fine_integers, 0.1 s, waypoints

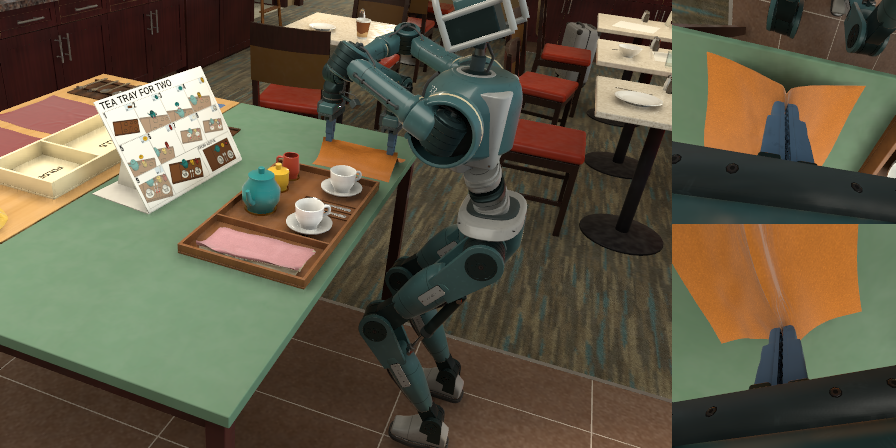R 461 -122 61, 0 0 -100, 2 100 0, 2. L 257 -121 62, 0 0 -100, 1 100 0, 2. Base. Camera -184 1645 810, 28 -82 -49, -93 -36 8
46135,-12172,6063,242,31402,-40,169,25659,-12053,6159,-146,-31394,52,185,0,0,0

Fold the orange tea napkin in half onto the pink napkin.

46138,-12170,9263,407,31411,-204,0,25661,-12054,9359,-197,-31385,23,325,-56,50,0
